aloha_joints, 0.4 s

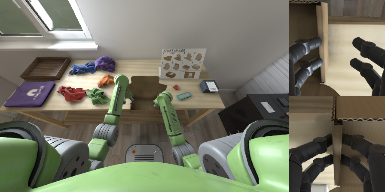R joints -13 -23 40 88 28 -103 -46, 480 -127 855, 34 0 -94, -1 100 0, 2, tips 18 -9 145, 18 10 145, -18 9 145, -18 -10 145. L joints -9 -13 61 58 50 -134 -32, 488 135 898, -1 0 -100, 1 100 0, 44, tips 19 30 146, 18 -30 147, -18 -30 147, -18 30 147. Torso joints 767. Base. Head 0 58. Camera 100 0 1599, 53 0 -85, -1 -100 0
[-0.150, -0.235, 1.065, 1.011, 0.873, -2.341, -0.558, 0.35, 0.019, 0.030, 0.146, 0.018, -0.030, 0.147, -0.018, -0.030, 0.147, -0.018, 0.030, 0.147, -0.220, -0.401, 0.693, 1.539, 0.489, -1.798, -0.811, 0.02, 0.018, -0.009, 0.145, 0.018, 0.010, 0.145, -0.018, 0.009, 0.145, -0.018, -0.010, 0.145, 0.767, 0.000, 0.000, 0.000, -0.008, 1.012]

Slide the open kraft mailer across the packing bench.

[-0.150, -0.212, 1.005, 1.011, 0.829, -2.278, -0.603, 0.35, 0.019, 0.030, 0.146, 0.018, -0.030, 0.147, -0.018, -0.030, 0.146, -0.018, 0.030, 0.147, -0.218, -0.396, 0.684, 1.531, 0.483, -1.786, -0.819, 0.00, 0.019, 0.019, 0.128, 0.018, -0.033, 0.114, -0.018, -0.032, 0.114, -0.018, 0.033, 0.111, 0.767, 0.000, 0.000, 0.000, -0.008, 1.012]
